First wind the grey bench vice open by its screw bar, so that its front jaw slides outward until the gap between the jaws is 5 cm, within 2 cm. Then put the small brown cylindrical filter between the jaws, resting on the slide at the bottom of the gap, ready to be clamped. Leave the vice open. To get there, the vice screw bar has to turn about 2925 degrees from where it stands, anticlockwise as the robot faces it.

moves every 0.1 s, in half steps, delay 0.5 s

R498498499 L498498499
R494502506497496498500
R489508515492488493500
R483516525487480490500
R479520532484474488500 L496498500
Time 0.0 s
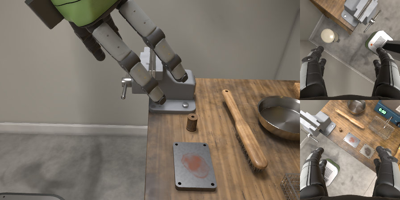C536 R494541327542587525559495419126t518426647i518574647m482574647r482426647e408534318 L490541457512598483417501445126t518574647i518426647m482426647r482574647e417512440

R479522536481472489500
R479522536481472489500
R479524536481472489500
R479524536479470488500
R479522536479470488500
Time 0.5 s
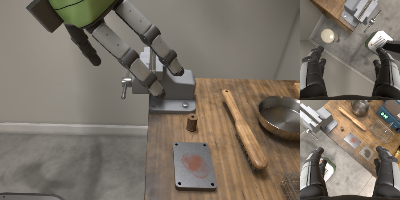C536 R492543330544587523566486426126t518426647i518574647m482574647r482426647e406537320 L490541457512598483417501445126t518574647i518426647m482426647r482574647e417512440

R479522536479472488500
R479524536479472488500
R478524538478472490500
R479522536480472491500
R479522536478472490500
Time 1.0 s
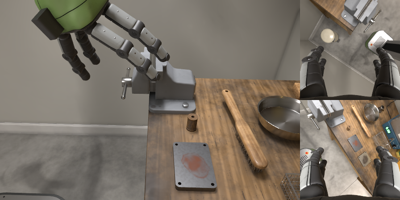C536 R488549341548586519580466451126t518426647i518574647m482574647r482426647e400546324 L490541457512598483417501445126t518574647i518426647m482426647r482574647e417512440

R479524536478472490500
R479524536477472491500
R479524536477472491500
R479524536477472491500
R479522536477472491500
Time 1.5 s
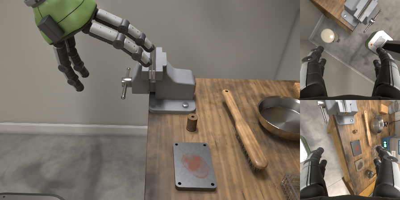C536 R483556350552584515585451481126t518426647i518574647m482574647r482426647e394554328 L490541457512598483417501445126t518574647i518426647m482426647r482574647e417512440

R479522536477472491500
R479524536477472491500
R479524536476474493500
R479524536474474492500
R479524536474472492500
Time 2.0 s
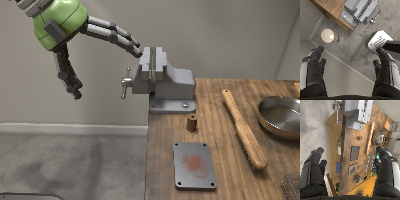C536 R478562361556582511581443514126t518426647i518574647m482574647r482426647e388559329 L490541457512598483417501445126t518574647i518426647m482426647r482574647e417512440

R477522535476472493500
R477522535476474493500
R479522536473474494500
R479522536473474494500
R479524536475474495500
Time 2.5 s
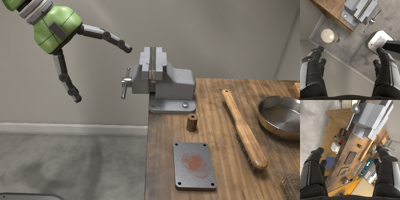C536 R473569371560580507569444547126t518426647i518574647m482574647r482426647e384563330 L490541457512598483417501445126t518574647i518426647m482426647r482574647e418512440

R479524536475474495500
R479524536473474494500
R479522536473474494500
R479524536472476496500
R481528537474476497500
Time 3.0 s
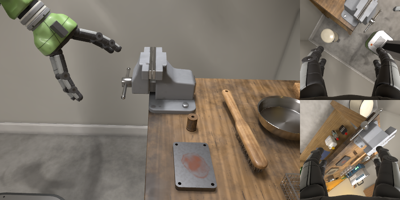C536 R467576382563577503549457576126t518426647i518574647m482574647r482426647e381566331 L490541457512598483417501445126t518574647i518426647m482426647r482574647e418512440

R495534536480482498500
R515542530
R526538519
R525526505
R515512497
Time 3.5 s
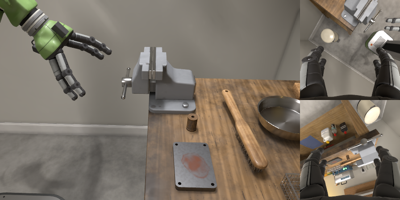C536 R463582391566575499530475592126t518426647i518574647m482574647r482426647e381566333 L490541457512598483417501445126t518574647i518426647m482426647r482574647e418512440

hold
hold
hold
R498498499
Re502510501
